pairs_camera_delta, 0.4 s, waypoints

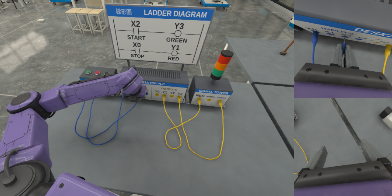R 518 175 377, 25 25 94, 87 37 -33, 94. L -47 -6 656, 6 26 96, 99 10 -9, 11. Base. Head 20 48. Camera 1352, 0 -66 -75

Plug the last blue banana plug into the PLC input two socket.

R: position x=-1 y=+0 z=+0 rotation rx=-0.2 ry=+0.2 rz=-0.1 | L: position x=+3 y=-16 z=+14 rotation rx=+0.1 ry=+0.2 rz=+0.2 grip=-11 | base forward=+0 left=+0 turn_left=+0.0
